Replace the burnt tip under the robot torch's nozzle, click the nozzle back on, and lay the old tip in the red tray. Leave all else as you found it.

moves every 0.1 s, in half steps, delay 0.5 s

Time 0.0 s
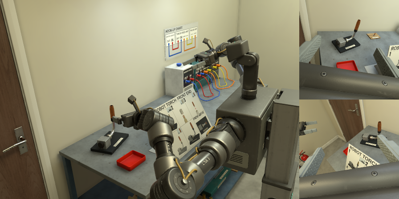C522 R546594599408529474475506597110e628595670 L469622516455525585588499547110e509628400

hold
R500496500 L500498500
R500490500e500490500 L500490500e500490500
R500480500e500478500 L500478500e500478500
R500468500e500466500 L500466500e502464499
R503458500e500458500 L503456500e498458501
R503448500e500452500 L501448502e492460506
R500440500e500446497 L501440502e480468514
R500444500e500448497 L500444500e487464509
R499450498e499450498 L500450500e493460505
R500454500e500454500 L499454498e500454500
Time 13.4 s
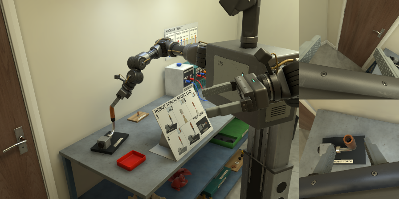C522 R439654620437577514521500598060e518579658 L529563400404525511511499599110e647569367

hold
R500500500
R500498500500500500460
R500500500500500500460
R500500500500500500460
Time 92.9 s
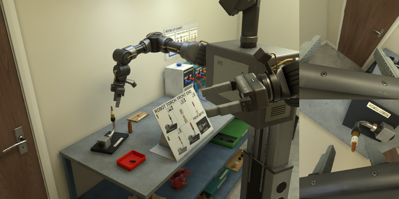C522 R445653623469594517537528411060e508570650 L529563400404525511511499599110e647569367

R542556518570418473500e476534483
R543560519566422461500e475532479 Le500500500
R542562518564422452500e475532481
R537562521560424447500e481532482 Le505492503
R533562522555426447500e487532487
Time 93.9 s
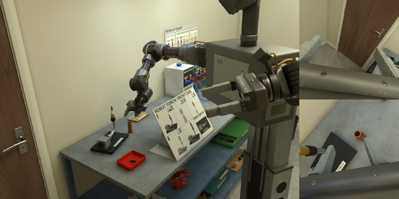C522 R463679632454576546582516555060e502584646 L529564400404525511511499599110e647569367

hold
hold
hold
hold
R499500498
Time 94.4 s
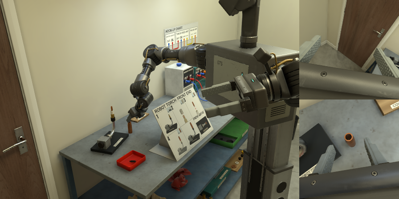C522 R463684634456576547573500568060e503587646 L529563400404525511511499599110e647569367

hold
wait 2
R493518508
R487538516
R482554522
R477560523e504528499
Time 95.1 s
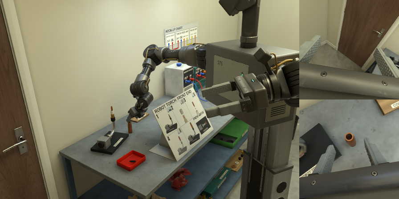C522 R463684634456576547573500568060e503587646 L529563400404525511511499599110e647569367

R477560526
R478558527
R479548525
R482538519
R489522511
hold
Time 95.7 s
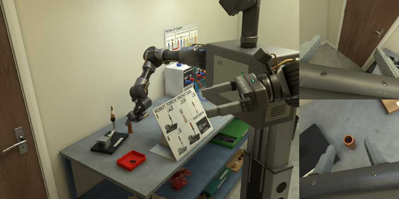C522 R459694638456576548573500568060e503592645 L529563400404525511511499599110e648568367

hold
R502500499500500500460
R500500500500500500460
R500500500500500500460
hold
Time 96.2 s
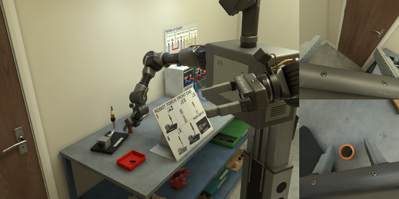C522 R455703643456576547573500568060e502596644 L529563400404525511511499599110e648568367

R500500500500500500460
R500498500500500500470
hold
hold
R500500500
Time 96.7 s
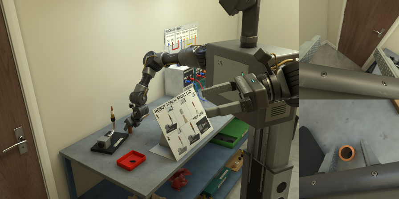C522 R455703643456576547573500568030e502596644 L529563400404525511511499599110e648568367

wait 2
R502480499
R500458497
R497434492500494500500
R494420487500488500500
R489400473500478500500
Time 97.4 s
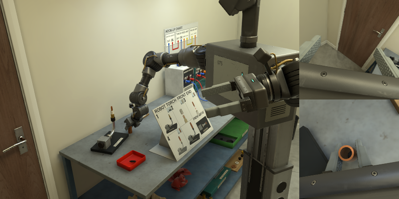C522 R455703643456576547573500568026e502596644 L529563400404525511511499599110e648568367

R483388462500472500500
R478382453500466500500
R476382447500464500500
R472382445500462500500
R468384444500462500500
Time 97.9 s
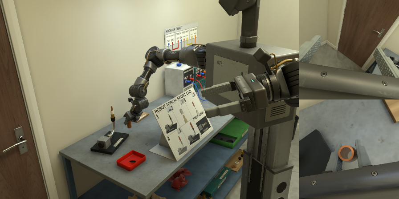C522 R454688640453577544568500573026e508588650 L529563400404525511511499599110e648568367

R467390445501462502500
R466396448501462502500
R471416460500466500500
R478440472500474500500
R488468484500486500500
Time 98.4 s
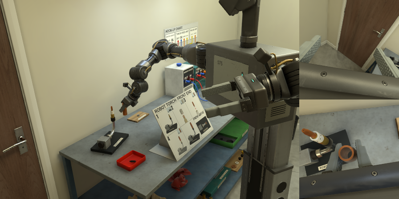C522 R449660628442577528544500590026e518580658 L529563400404525511511499599110e648568367

hold
hold
R500500500
hold
R491500502
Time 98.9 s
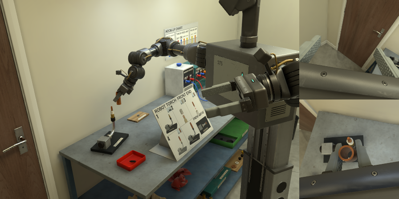C522 R443643619437576514521500598026e521577659 L529563400404525511511499599110e648568367

R475500507
R457504511
R450510514
R455520510
R468530508
R485536504
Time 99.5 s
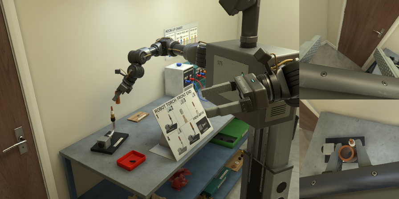C522 R441642619437576514521500598026e520577659 L529563400404525511511499599110e648568367

R495536504e493502498
R501534502e496500498
R500528500
R502526499
R502520499
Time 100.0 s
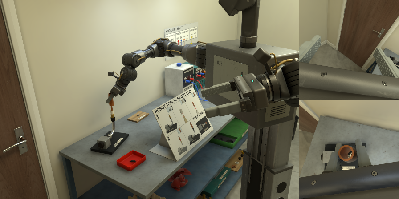C522 R431648621437576514521500598026e516578657 L529563400404525511511499599110e648568367

R502514499
hold
hold
hold
R500512500
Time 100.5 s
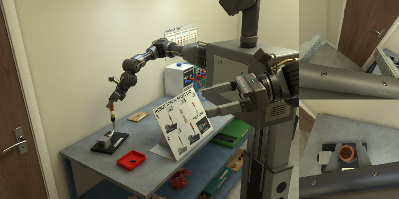C522 R431655622437576514521500598026e515579656 L529563400404525511511499599110e648568367

R500526500
R500534500
R501534502
R501530502
R503538500
R503546500
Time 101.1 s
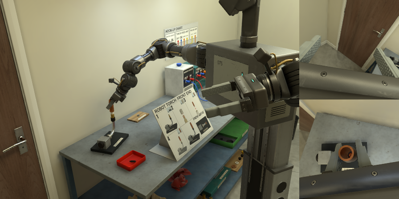C522 R431657621437576514521500598026e514580655 L529563400404525511511499599110e648568367

R501552502
R501558502
R498538501
hold
hold
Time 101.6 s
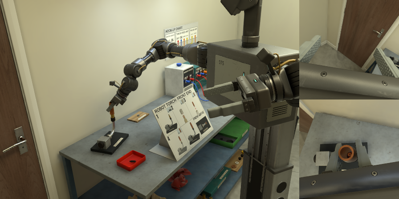C522 R431660621435574515521499598026e513581655 L530563399404525511511498599110e648568367

R500508500
R500502500
R500498500
R500492500
hold
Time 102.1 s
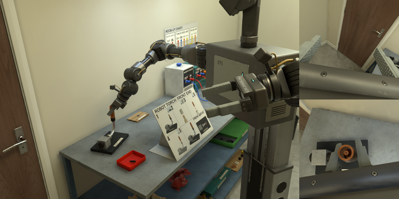C522 R432666622436576514521500598026e513582654 L530563400404525511511499599110e648568367

hold
R499490498
hold
hold
R499496498
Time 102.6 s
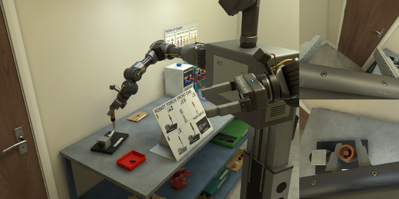C522 R431666622437576514521500598026e513582654 L529563400404525511511499599110e648568367

R500500500498500501540
R500500500498500501540
R500502500500500500540
R500502500502500499536
hold
R500500500500500500500
R503496500
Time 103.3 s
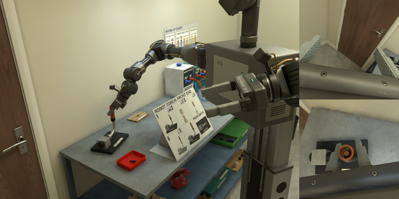C522 R431666621437577513521500598037e513582655 L529563400404525511511499599110e648568367

R516482498
R528462493
R541438491
R550418489
R553408489
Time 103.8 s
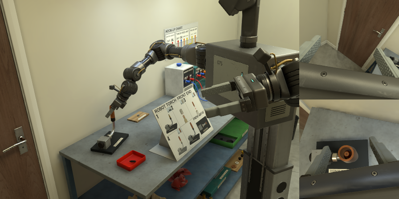C522 R431666621437577513521500598080e513582654 L529563400404525511511499599110e648568367

R550408489
R541424493
R529446495
R516470498
hold
